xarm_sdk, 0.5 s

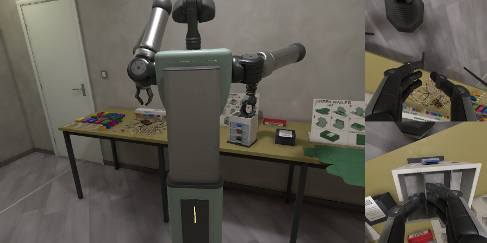R 543 -323 194, 6 8 -99, 52 85 10, 0, tips 0 -8 144, 23 7 146, 0 6 146, -23 6 146. L 397 332 335, 1 1 -100, -1 100 1, 15, tips 0 17 144, 23 -15 146, 0 -16 146, -23 -15 146. Base. Camera -920 -54 659, 94 11 -32, 10 -99 -4
right.set_servo_cartesian([543.2, -323.2, 193.6, 174.1, 0.6, 148.4])
right.set_gripper_position(0)
right.move_thumb(0.0, -8.1, 144.2)
right.move_index(23.0, 6.6, 145.6)
right.move_middle(0.0, 6.2, 145.9)
right.move_ring(-23.0, 5.9, 146.1)
left.set_servo_cartesian([397.4, 332.0, 334.6, 179.5, 0.3, -179.4])
left.set_gripper_position(103)
left.move_thumb(0.0, 17.5, 144.4)
left.move_index(23.0, -15.2, 146.3)
left.move_middle(0.0, -15.6, 146.2)
left.move_ring(-23.0, -15.3, 146.3)
base.move(0.0, 0.0, 0.0)

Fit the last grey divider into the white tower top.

right.set_servo_cartesian([543.7, -323.3, 200.0, 174.1, 0.4, 148.4])
right.set_gripper_position(55)
right.move_thumb(0.0, -15.3, 144.6)
right.move_index(23.0, 13.7, 146.1)
right.move_middle(0.0, 13.4, 146.3)
right.move_ring(-23.0, 13.6, 146.5)
left.set_servo_cartesian([398.3, 331.6, 334.4, 179.6, 0.3, -179.4])
left.set_gripper_position(108)
left.move_thumb(0.0, 17.6, 144.3)
left.move_index(23.0, -15.3, 146.3)
left.move_middle(0.0, -15.7, 146.1)
left.move_ring(-23.0, -16.1, 146.4)
base.move(0.0, 0.1, 0.0)
